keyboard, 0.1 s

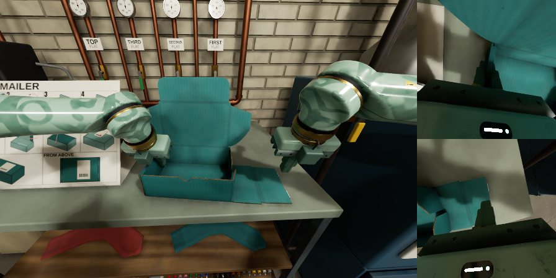R 204 239 291, 3 95 31, 100 0 -8, 0. L -154 271 356, 3 88 47, 100 1 -8, 9. Base. Head 5 28. Camera 1155, 0 47 88, 100 0 0

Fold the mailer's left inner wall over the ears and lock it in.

R> d9 f12 w1 k6 j1 L> x9
